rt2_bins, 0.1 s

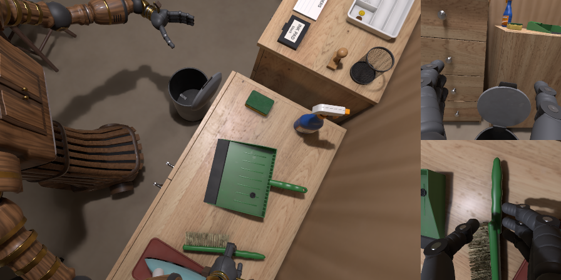R 577 -583 877, 36 9 -93, -30 -93 -21, 34, tips 0 -26 145, 23 25 147, 0 25 147, -23 25 147. L 612 334 747, 66 -74 -7, -75 -67 1, 126, tips 0 76 145, 23 -74 147, 0 -74 147, -23 -74 147. Camera 567 -364 1740, 4 19 -98, 97 -26 -1

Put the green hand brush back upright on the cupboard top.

0 128 128 121 128 128 128 188 128 128 128 128 128 128 128 128 128 128 128 128 128 128 128 128 128 128 0 128 128 128 128 128 128 128 128 128 128 128 128
